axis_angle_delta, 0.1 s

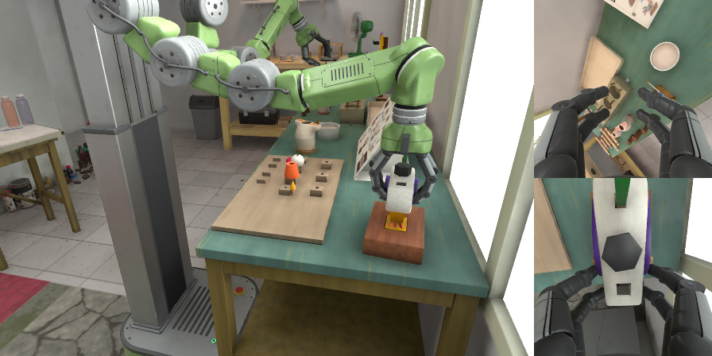R 678 -210 148, 1 0 -100, 100 -10 1, 65, tips 19 -40 146, 18 41 146, -18 33 146, -18 -32 146. L 387 626 321, 49 30 -82, -70 -43 -57, 40, tips 18 28 146, 18 -28 147, -18 -28 146, -18 28 146. Base. Camera 611 -918 490, -27 87 -41, 96 28 -4

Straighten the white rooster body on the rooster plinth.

right position: 0.0 0.0 -0.1; gripper: 7.8; thumb: 0.0 -0.9 0.0; index: 0.0 0.8 0.0; middle: 0.0 1.4 0.0; ring: 0.0 -1.5 0.0
left position: 0.0 0.0 0.0; gripper: 4.0; thumb: 0.0 0.0 0.0; index: 0.0 -0.1 0.0; middle: 0.0 0.0 0.0; ring: 0.0 0.0 0.0
base: 0.0 0.0 0.0
